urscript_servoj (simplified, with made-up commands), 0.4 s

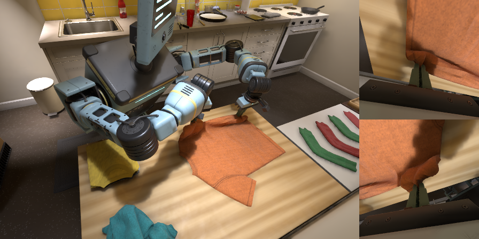R joints 135 3 -84 100 -70 87 -48, 365 91 95, -17 10 -98, -55 -84 0, 4. L joints 146 56 -110 102 106 -97 23, 484 337 48, -22 8 -97, -35 -94 0, 3. Torso joints 272. Base. Camera 707 -412 648, -47 56 -68, 74 67 4
right: servoj([2.3632, 0.0451, -1.4688, 1.7436, -1.2288, 1.5193, -0.8458])
right: rq_move(246)
left: servoj([2.5405, 0.9742, -1.9147, 1.7788, 1.8453, -1.6978, 0.4030])
left: rq_move(247)
set_torso([0.272])
set_base([0.000, 0.000, 0.0000])

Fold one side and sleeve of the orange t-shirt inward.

right: servoj([2.2885, 0.0918, -1.4458, 1.5924, -1.1555, 1.5877, -1.2072])
right: rq_move(254)
left: servoj([2.5057, 0.8614, -1.9304, 1.6315, 1.9003, -1.7854, 0.3661])
left: rq_move(252)
